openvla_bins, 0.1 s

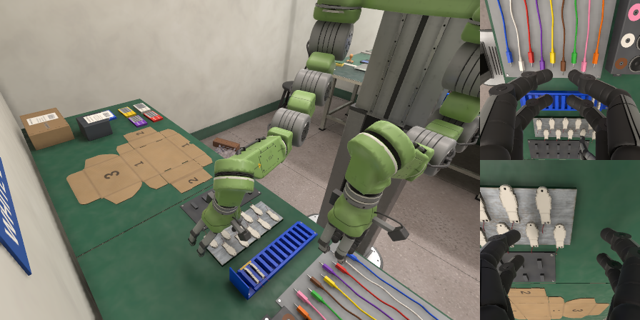R -67 199 694, -22 66 72, -71 39 -58, 98, tips 19 -56 148, 18 58 148, -18 58 148, -18 -58 148. L 213 189 555, -3 81 59, -75 37 -55, 18, tips 18 17 147, 18 -17 146, -18 -17 146, -18 17 146. Base. Camera 636, 2 -81 -59

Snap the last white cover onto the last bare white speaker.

128 128 128 128 128 128 255 127 126 128 128 129 128 128 128 128 128 128 128 128 128 128 128 128 128 37 128 128 128 128 128 128 128 128 128 128 128 128 128 128 128
